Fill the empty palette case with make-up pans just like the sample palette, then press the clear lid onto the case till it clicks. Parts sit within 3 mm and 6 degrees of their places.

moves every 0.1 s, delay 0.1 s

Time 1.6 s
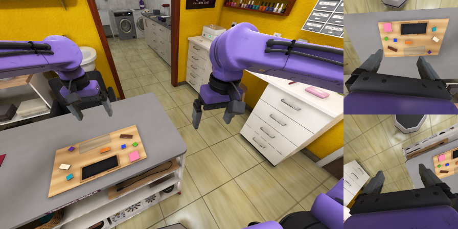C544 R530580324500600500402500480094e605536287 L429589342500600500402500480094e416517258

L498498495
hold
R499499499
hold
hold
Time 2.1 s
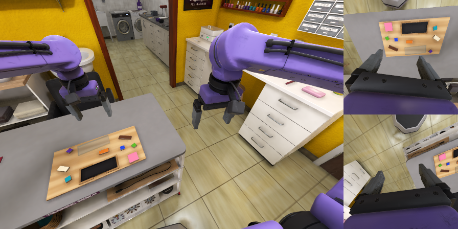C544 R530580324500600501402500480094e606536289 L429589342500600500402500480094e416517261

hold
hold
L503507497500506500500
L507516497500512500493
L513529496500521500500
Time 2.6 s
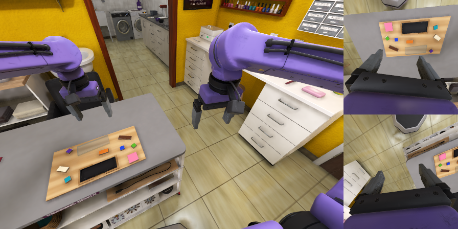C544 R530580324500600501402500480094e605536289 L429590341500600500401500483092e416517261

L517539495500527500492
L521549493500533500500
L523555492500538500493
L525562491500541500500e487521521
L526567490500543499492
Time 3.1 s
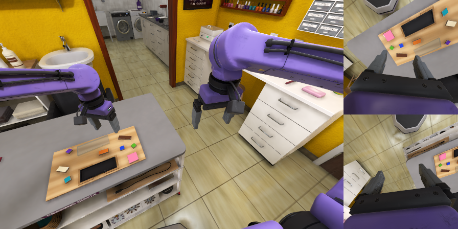C544 R530580324500600501402500480094e605536289 L436607339499600500403500524072e413520264

L527570490500543499500
L526571491500542499493
L525568491501540499500
L523564492501536500500e500532529
L519554493501530500500e501529525
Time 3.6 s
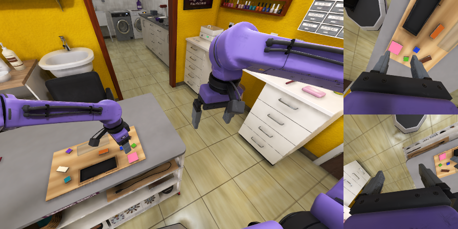C544 R530579324500600501402500480094e605536288 L446632336500600499429500570057e410531276

L515543494501523500500e502524520
L509527496500515499500e502515512
Le501507506
hold
hold
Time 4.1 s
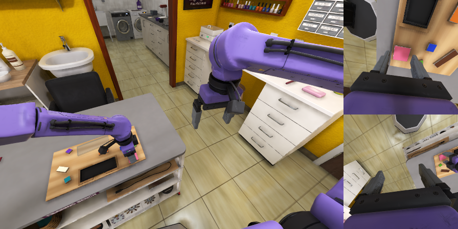C544 R530580324500600501402500480094e605536288 L451649333500600500454501589057e411540283

hold
hold
L500507501
L500513501501499501500
L500516501
L500513501
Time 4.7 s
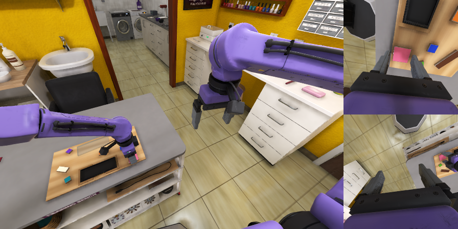C544 R530580324500600501402500480094e605536289 L451652334500600500454500589057e411541284

L499508501500500500500
L499504500
hold
L500500500500500500485
hold
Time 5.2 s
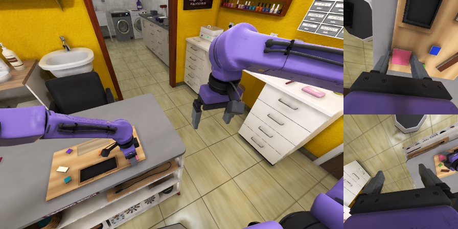C544 R530580324500600501402500480094e605536289 L451654334500600500454500589057e413543286

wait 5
L500500500500500500493
L500500500500500500504
hold
hold
hold
hold
L500491499
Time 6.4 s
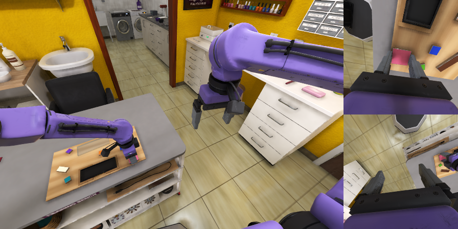C544 R530580324500600501402500480094e605536289 L451654334500600500454500589047e413543286

L498483498
L488480495
L474483489e477490481
L457486482500501500500e465491472
L443487477e457492464
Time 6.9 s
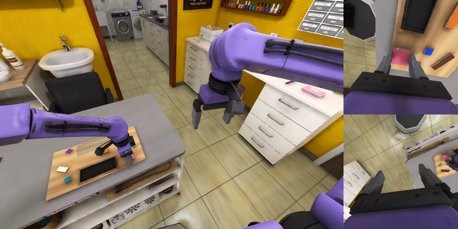C544 R530580324500600501402500480094e605536289 L446648332500600500454500589047e409539282

L432490473500501500500e452494457
L427495470499502500500e452499454
L426502469e454505454
L430508471e459510456
L439512475499501501500e467512463
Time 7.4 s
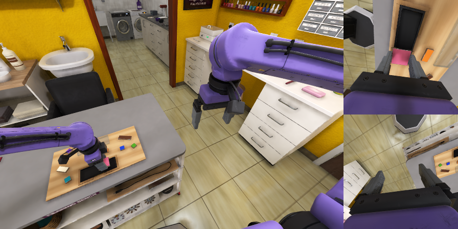C544 R530580324500600501402500480094e605536289 L419646322501600500456500590047e391537266

L451512480
L469509487500501501500
L484504493
hold
hold
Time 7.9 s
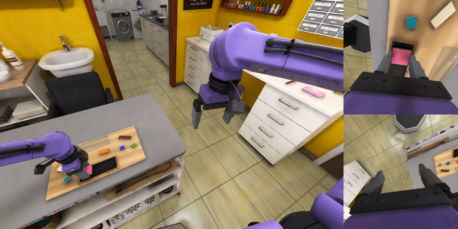C544 R530579324500600501402500480094e606536289 L404649315500600500457500590047e381541254

hold
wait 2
L499503500
L499506501
L499509501
L500509501
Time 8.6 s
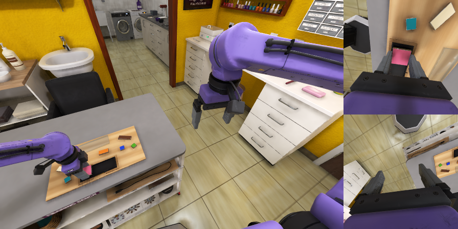C544 R530579324500600501402500480094e605536289 L403650315500600500457500590047e381542254

L500507500
L499504499
hold
L499501499
hold
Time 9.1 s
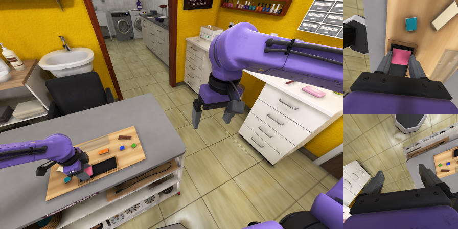C544 R530579324500600501402500480094e605536289 L403653315500600500457500590047e381543256

hold
L500500500499500500510
L500500500499500500503
L500497500
L500491499500500500500
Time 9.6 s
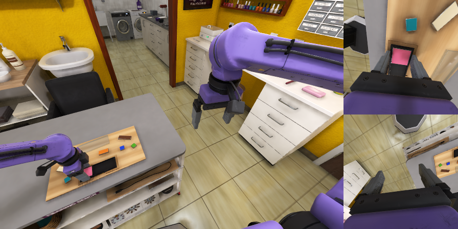C544 R530579324500600501402500480094e605536289 L403653315500600500457500590049e381543256

L503487505501501500500
L509487514501504500500
L517488527500508500496
L525489539500512500500
L531490551500515500496e521508540
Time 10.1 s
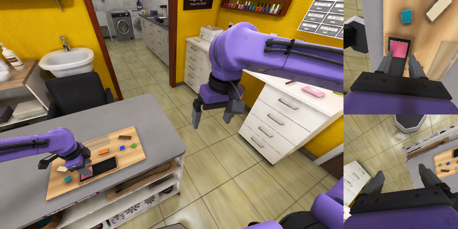C544 R530579324500600501402500480094e605536289 L406648320500600500462500592046e383541258

L537491559500517500500e526513546
L540495564500518499496
L542499566500519499500
L541505565500519499495
L540509562501518499500
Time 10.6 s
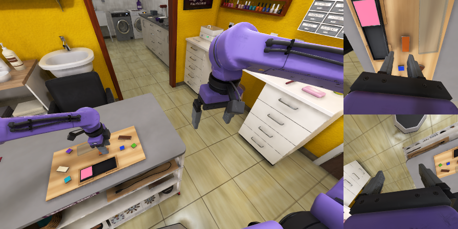C544 R530579324500600501402500480094e605536289 L421646344500600499485501599032e393546276

L535511554501516500500
L529511545501513500500
L520508532501509500500
hold
L504502508
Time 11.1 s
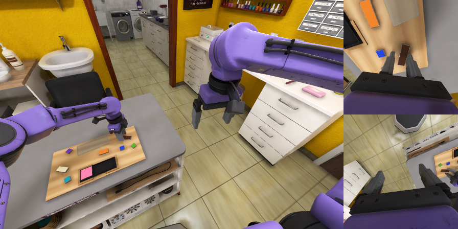C544 R530580324500600501402500480094e605536288 L433650363500600498504502600033e408559291

L501500502501501500500
hold
hold
L499506501501500500500
L500512501
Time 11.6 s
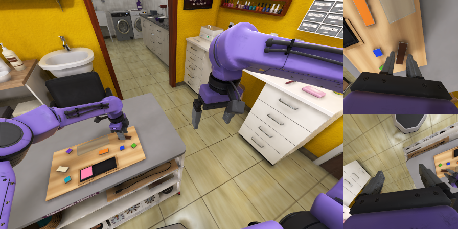C544 R530579324500600501402500480094e605536289 L434650364500600499505501600033e410560292

L500514500
L500511500
L500506500
hold
hold
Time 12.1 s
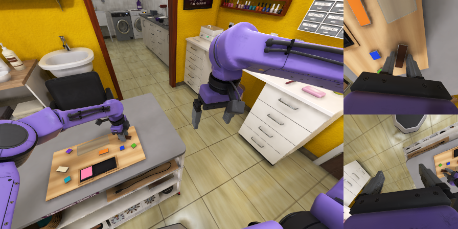C544 R530579324500600501402500480094e605536288 L434654364500600500505500600033e410562293

L500500500500500500485
hold
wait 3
L500500499500500500493
L500500499500500500504
hold
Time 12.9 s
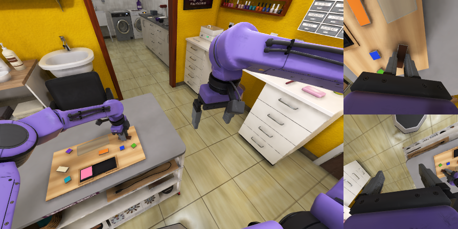C544 R530579324500600501402500480094e605536289 L434654364500600500505500600022e410562293

L499500500
hold
hold
L500500500
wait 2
L500492500
L499484498
L495481490500496500500e488484490
L490483478500492500500e480479484
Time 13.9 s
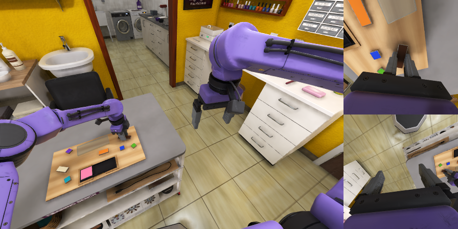C544 R530580324500600501402500480094e605536288 L434653364500600500505500600022e410561292

L484485464500487500500
L479486452500483500500
L475490443499480500500
L473495437499478499500
L472502436499478499500
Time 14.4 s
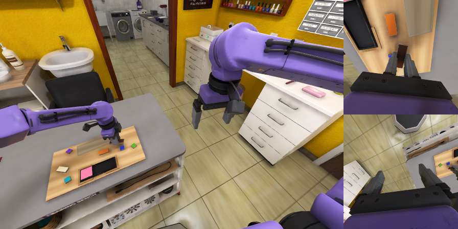C544 R530580324500600500402500480094e605536289 L427646351499600501488499599022e400549282

L473508439499478499500e473481461
L477511447499481500500e478487468
L483511457499485500500
L489508472499491500500
L495505485499495500500
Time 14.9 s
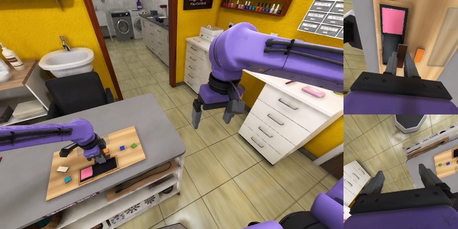C544 R530580324500600501402500480094e605536289 L418648330500600501463499593022e390541268

L498502495
hold
hold
hold
hold
L500502500
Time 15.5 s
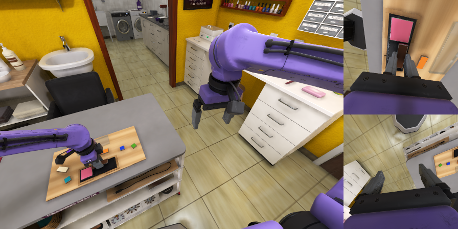C544 R530580324500600501402500480094e605536289 L416650324500600500457500590022e389541266

L500505500
L500508500
L499508499
L499506500
L498504501
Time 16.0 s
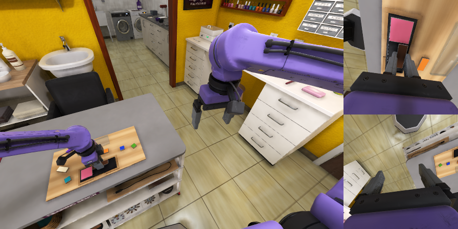C544 R530580324500600501402500480094e605536289 L416652324500600500457500590022e389542267

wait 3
L500500500500500500510
L500500499500500500503
L500499500
L500494500
L498488499
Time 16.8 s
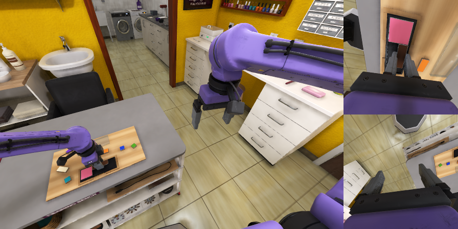C544 R530580324500600501402500480094e605536289 L415653324500600500457500590022e389542268

L489485494500497500500
L477485487500494500504
L462486479500490500500e482495466
L451488474500487500503e478498458
L445495470499485500500e477502456
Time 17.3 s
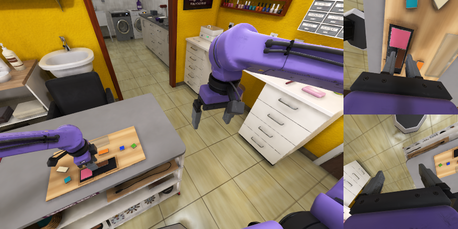C544 R530580324500600500402500480094e605536289 L409648321500600500452500588029e385540261

L443503469499484501500e479506460
L449510472499485501500
L458512477499488501500
L473510485
L486505492500496500500
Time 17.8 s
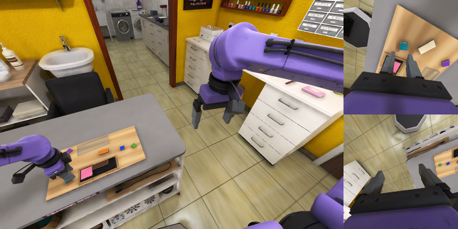C544 R530580324500600501402500480094e606536289 L388649310500600500436500576033e377541246

hold
hold
hold
L499506500
L499511500500500501500
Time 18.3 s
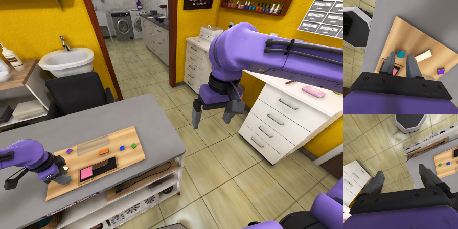C544 R530580324500600501402500480094e605536289 L385650308500600500433500574033e376542243

L499514500
L500511500
L500507501
hold
L500501500
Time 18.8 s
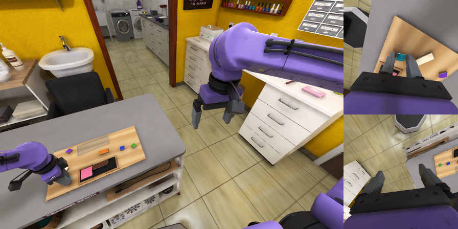C544 R530580324500600501402500480094e605536288 L385654308499600500433500574033e376543246

L500500500500500500485
hold
hold
hold
L500500500500500500493
L500500500500500500504
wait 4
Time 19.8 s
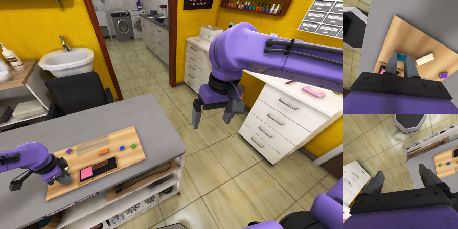C544 R530580324500600501402500480094e605536289 L384654309499600500433500574022e376544246

L500491500
L502484500e501495492
L510480503500503500500e503492494
L521483505499506500500e505492502
L535486510499510500500e509491512
L545490513499513500500
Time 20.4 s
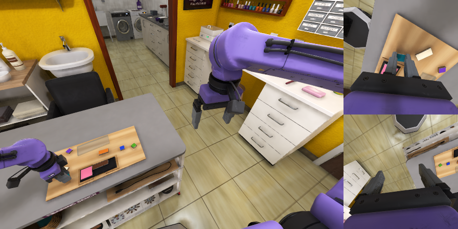C544 R530579324500600501402500480094e605536289 L387649309499600500435499576022e377541245

L552496515500515499500
L553502515500516499500
L548507513500514499500
L539509511500512499500
L526508507501508499500e507504517
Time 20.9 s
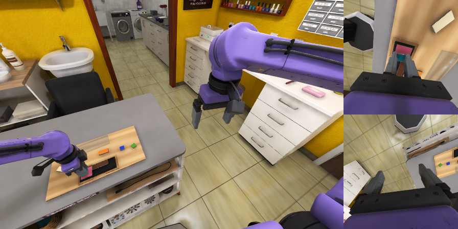C544 R530579324500600501402500480094e605536289 L406648315499600499451500587022e383538255

hold
hold
hold
hold
hold
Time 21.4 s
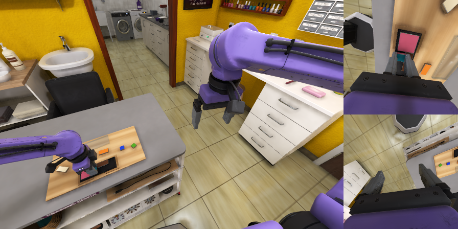C544 R530579324500600501402500480094e605536289 L412650316500600500457500590022e385539260

L500503500
L500505500
L500507500
L499507500
L499505500
